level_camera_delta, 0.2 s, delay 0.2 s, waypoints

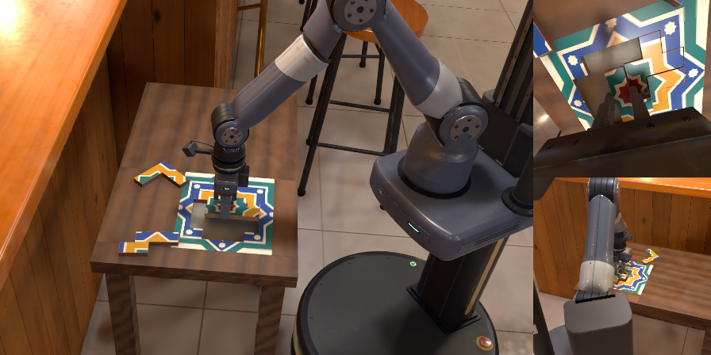R -12 978 1007, 0 100 -1, 3 1 100, 28. Camera 1762, 5 66 75, 100 -8 0

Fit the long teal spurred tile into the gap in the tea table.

R500505500500500501472
